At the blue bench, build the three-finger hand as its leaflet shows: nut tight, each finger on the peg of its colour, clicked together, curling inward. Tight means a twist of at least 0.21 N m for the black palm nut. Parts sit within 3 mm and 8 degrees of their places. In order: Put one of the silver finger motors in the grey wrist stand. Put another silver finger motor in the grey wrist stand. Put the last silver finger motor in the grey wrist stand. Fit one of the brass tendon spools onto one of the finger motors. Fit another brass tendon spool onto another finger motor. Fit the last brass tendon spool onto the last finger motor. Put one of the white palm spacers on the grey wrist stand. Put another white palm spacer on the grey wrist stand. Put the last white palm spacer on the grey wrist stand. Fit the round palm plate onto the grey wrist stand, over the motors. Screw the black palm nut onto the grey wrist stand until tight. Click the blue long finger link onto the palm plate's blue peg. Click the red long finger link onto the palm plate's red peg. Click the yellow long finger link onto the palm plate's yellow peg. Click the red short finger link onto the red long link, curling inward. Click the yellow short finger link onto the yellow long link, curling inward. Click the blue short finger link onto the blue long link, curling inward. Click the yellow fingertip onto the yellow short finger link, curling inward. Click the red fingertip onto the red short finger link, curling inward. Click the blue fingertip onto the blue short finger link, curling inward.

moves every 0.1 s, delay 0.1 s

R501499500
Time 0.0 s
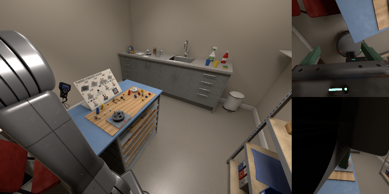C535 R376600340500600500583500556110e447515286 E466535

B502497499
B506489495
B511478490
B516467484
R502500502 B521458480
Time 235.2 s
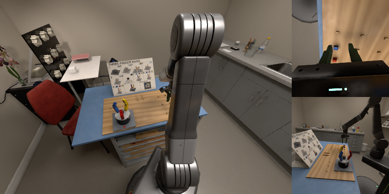C543 R547645386500600500457500590043e530519323 E531543

R549518506501509499500
R546517505501508499500
R539514504500507499500
R529511503500507499500
R517506502500505499500
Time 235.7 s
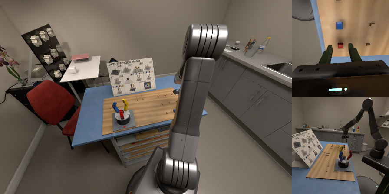C543 R571654389500600500472500596043e542526334 E531543

R507502500
hold
hold
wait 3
R499499498
hold
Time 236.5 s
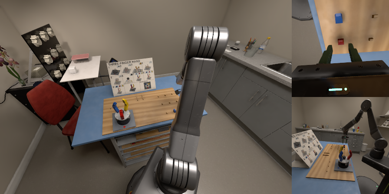C543 R574655389500600500475500597043e544528336 E531543

hold
hold
R501513500
R501525501
R501528501
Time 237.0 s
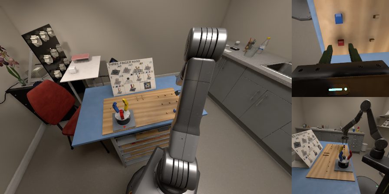C543 R574659390500600500474500597043e544528337 E531543

R500521500
R500512498
hold
hold
R500499500501500500460
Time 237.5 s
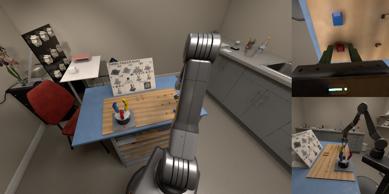C543 R574667390500600500474500597043e546533343 E531543

R500499500501500500460
R500499499500500500460
hold
hold
R500499499500500500474
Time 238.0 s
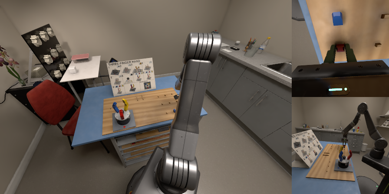C543 R574667390500600500474500597020e546533343 E531543

hold
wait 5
R497485498500501500500
R492470497500503500500
R477464492500507500500
R462468487500512500500
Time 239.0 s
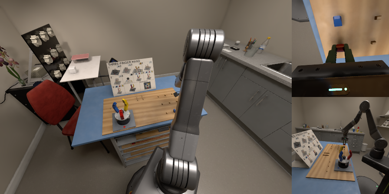C543 R571659389500600500478500597020e544530339 E531543

R452474485500515500500
R449479484500517501500
R449482484500519501500
R449482483500520501500
R448482483500522501500
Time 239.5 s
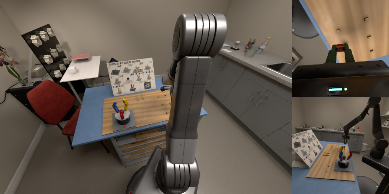C543 R546646381501600500508500600020e531520323 E531543

R448482483500523500500
R448482483500523500500
R448481483500524501500
R448481484500524501500
R448482484499524501500
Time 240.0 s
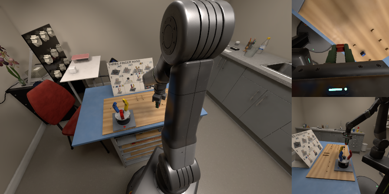C543 R518637372501600501549499587020e522514307 E531543

R448482484499524501500
R448482484500524501500
R448482484500523501500
R448482484500522501500
R448482484500520501500
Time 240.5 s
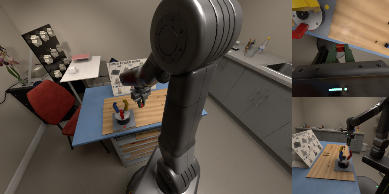C543 R490627364501600500581499558020e518512297 E531543

R448482485500519501500
R450485485499517501500
R454489486499515501500
R467498490500511501500
R481507494500507501500
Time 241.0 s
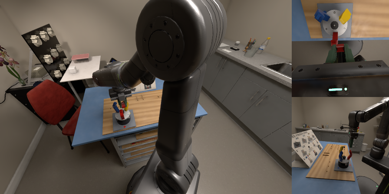C543 R465620356500600500595500530020e513512294 E531543

R492507498500504501500
hold
hold
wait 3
R502500500
hold
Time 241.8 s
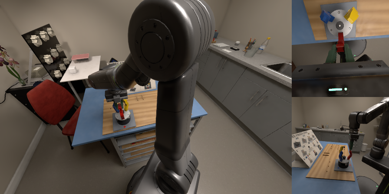C543 R461622355500600500597500526020e510513295 E531543

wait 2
R501501500
R502503499500499500500
R502504499500499501500
R502504499
R502505500
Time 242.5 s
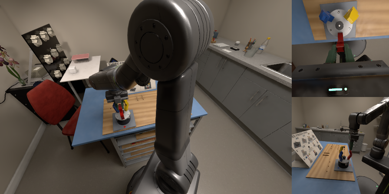C543 R462623355499600500596501526020e510513295 E531543

R501505500
R501505500
R501505500
R501506500
R501506500
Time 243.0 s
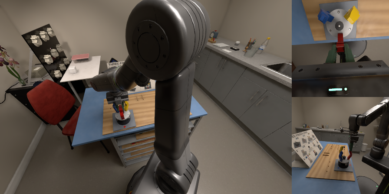C543 R462626355499600500596501526020e509513296 E531543

R501507500
R501509500
R501509500
R501509500
R501510500
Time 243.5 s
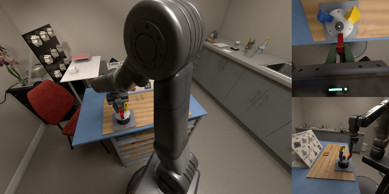C543 R461627355499600500596501526020e508514297 E531543

hold
hold
R501506500
R501502500
R501500500
R501499500
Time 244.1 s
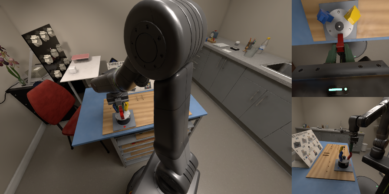C543 R462627355499600500596501526020e508514296 E531543

R501498500
hold
hold
R501498500500500500511
hold
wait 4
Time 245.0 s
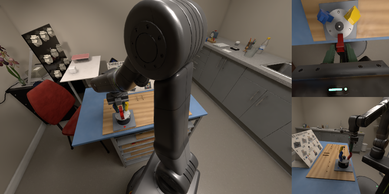C543 R462627355499600500596501526030e508513296 E531543

R501492500
R501478500
R510472502501503500512
R526478507500508500500
R540492512500513500500
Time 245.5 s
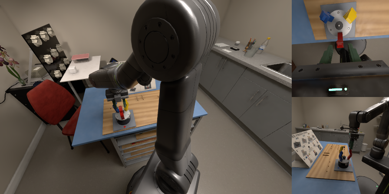C543 R463619355499600501597501525042e513512293 E531543

R547508514500517500500
R549519515500519500500
R550522515500521500500
R550522515500522499500
R550522515500524499500
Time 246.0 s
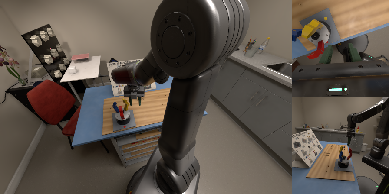C543 R487623363499600500600501494043e519511294 E531543

R550522515500525499500
R550522515500526499500
R550523515500526499500
R550522515500526499500
R550522515501526499500
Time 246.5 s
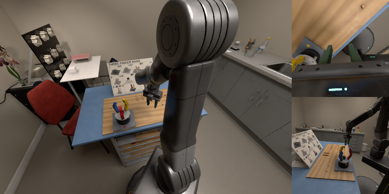C543 R513635371499600500586500450043e521513304 E531543

R549522515501526499500
R549523514500525499500
R550523515500523500500
R549522515501522500500
R546520514500520499500
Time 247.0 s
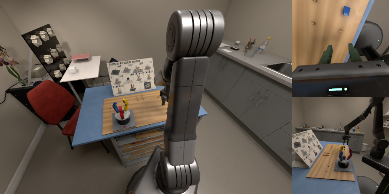C543 R539647379499600500555500416043e528518320 E531543

R539517512500518499500
R529513509500515499500
R518508505501511499500
hold
R502500499
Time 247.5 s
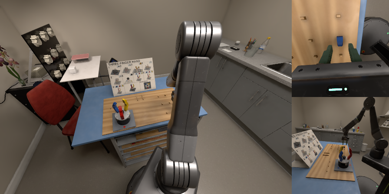C543 R557655385499600500527500404043e536524332 E531543

hold
hold
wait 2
R498499499
hold
hold
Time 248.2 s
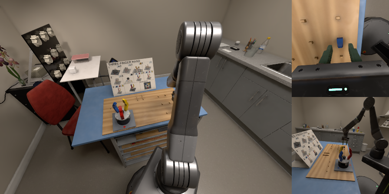C543 R557655385500600500526500403043e536524332 E531543

hold
R501513499500501500500
R502526500
R501528500
R500521500
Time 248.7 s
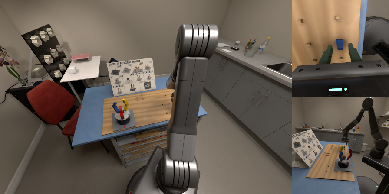C543 R558661385500600500525500403043e536527336 E531543

R500511499
hold
hold
R500499498500500500460
R500500499500500500460
R500500499500500500460
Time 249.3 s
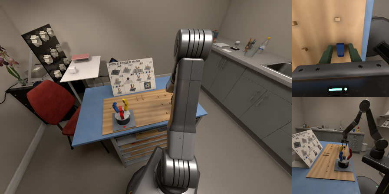C543 R558667385500600500525500403043e537530340 E531543

hold
R500499499500500500460
hold
hold
hold
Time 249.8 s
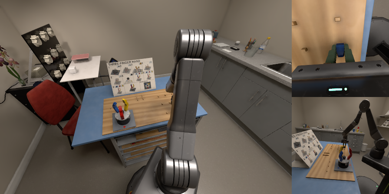C543 R558667385500600500525500403020e537530341 E531543

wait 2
R498485498500498500500
R493470498500495500500
R479463496501489500500
R465465494500483500500
R455470493500477500500
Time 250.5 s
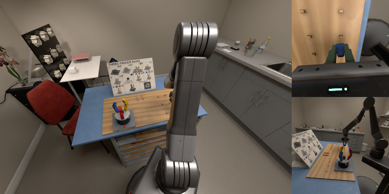C543 R551655385500600501537500407020e534525332 E531543

R451474493500474500500
R450476492499471500500
R450477492499469501500
R450477493500467501500
R450477493500465501500
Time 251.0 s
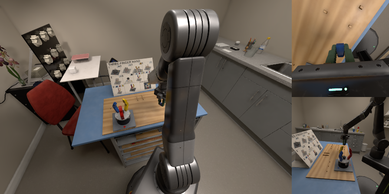C543 R525642381501600500578500437020e523517317 E531543

R450477492500464501500
R450476493499463501500
R450476493499462500500
R450477493500462500500
R450477493500463501500
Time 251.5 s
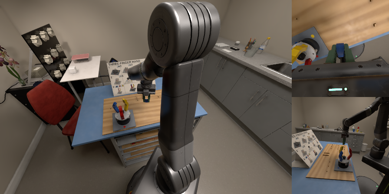C543 R498629377501600500600499501020e517514307 E531543

R450477493499464501500
R450477493499466501500
R449479493500467501500
R448485493500469501500
R447493492500471500500
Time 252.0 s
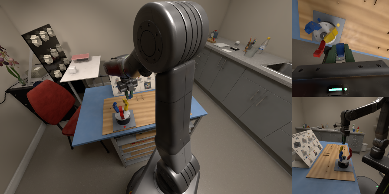C543 R471617374500600500579500561020e511514302 E531543

R450500493500474500500
R456505493500477501500
R472511496500484501500
R487515498500490501500
R497511499500495501500
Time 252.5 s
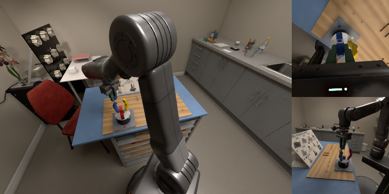C543 R449620371501600500549499587020e500518305 E531543

hold
R502500500500500500500
R502499500
hold
R501501499
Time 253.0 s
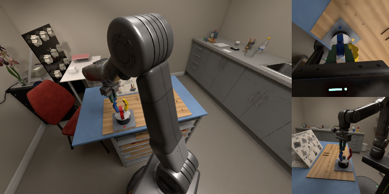C543 R449622370500600500546500589020e498519306 E531543

R502504499501499500500
R502505499
R501504499
R501504500
R501505500
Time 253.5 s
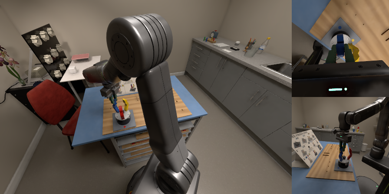C543 R449624370500600501545499589020e498519306 E531543

R501505500
R500505499
R500506499
R500507499
R500509500
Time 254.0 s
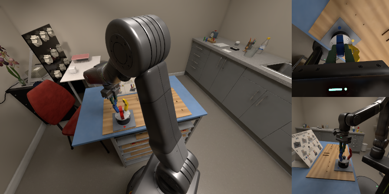C543 R449626371500600501545499589020e497519307 E531543

R500510499
R500509499
R500510499
hold
R500510499499500500500
hold
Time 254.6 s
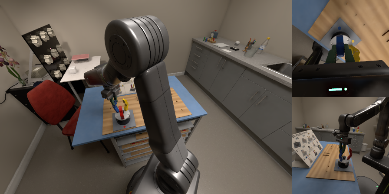C543 R449627371500600502545499589020e496519308 E531543

hold
R500506499
R500502499
R500500499
R500498499
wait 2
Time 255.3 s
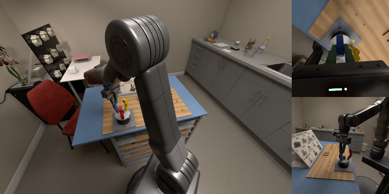C543 R449627370501600501545499589020e497519307 E531543

R501499499
R501499499500500500500
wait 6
R501499499500500500511
hold
hold
hold
hold
R501500500
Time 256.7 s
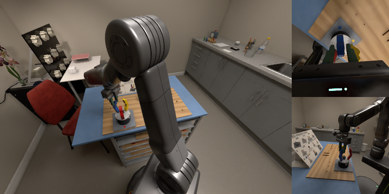C543 R449627370501600501545499589031e497519307 E531543

R501497500
R500486500
R500473499500500501540
R501461497
R503457492
R505462483
